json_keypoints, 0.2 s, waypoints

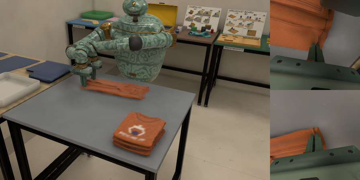R 565 -148 18, -3 0 -100, 8 -100 0, 4. L 444 -160 18, 3 0 -100, 9 -100 1, 2. Base. Camera 1673 699 686, -81 -36 -45, -42 91 3
{"right": {"points": [568.5, -148.6, 137.8, 564.3, -136.5, 17.9, 566.3, -160.2, 17.8]}, "left": {"points": [441.0, -159.4, 137.5, 445.0, -171.0, 17.7, 443.1, -148.9, 17.5]}, "base": [0.0, 0.0, 0.000]}

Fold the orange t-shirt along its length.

{"right": {"points": [566.4, -149.7, 147.1, 564.8, -139.5, 27.1, 566.4, -159.5, 27.1]}, "left": {"points": [445.0, -159.4, 147.0, 445.8, -170.1, 27.0, 444.1, -150.1, 26.9]}, "base": [0.2, 0.0, 0.000]}
